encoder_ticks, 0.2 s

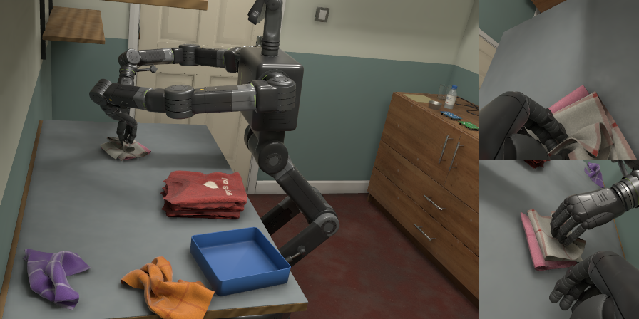R joints 77 55 -77 88 113 -64 -56, 497 -222 88, 1 6 -100, 17 98 6, 20, tips 15 30 125, 21 64 125, 4 64 125, -12 65 122, -27 67 110. L joints 84 0 -91 40 116 -92 -107, 510 -17 39, 6 5 -100, 83 56 8, 1, tips 17 -43 122, 21 -59 125, 4 -58 124, -12 -54 122, -27 -57 109. Torso joints 274. Base. Camera 586 1742 784, -26 -88 -40, -96 23 13
2928,2675,1174,3050,3338,1318,1415,20,15,30,125,21,64,125,4,64,125,-12,65,122,-27,67,110,3009,2046,1014,2506,3370,1002,835,1,17,-43,122,21,-59,125,4,-58,124,-12,-54,122,-27,-57,109,274,0,0,2048

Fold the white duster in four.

2929,2675,1174,3051,3338,1318,1415,20,15,30,125,21,65,125,4,64,125,-12,65,122,-27,67,110,3023,2045,1008,2501,3366,998,835,0,17,-54,117,21,-50,122,4,-55,123,-12,-54,122,-27,-57,109,274,0,0,2048
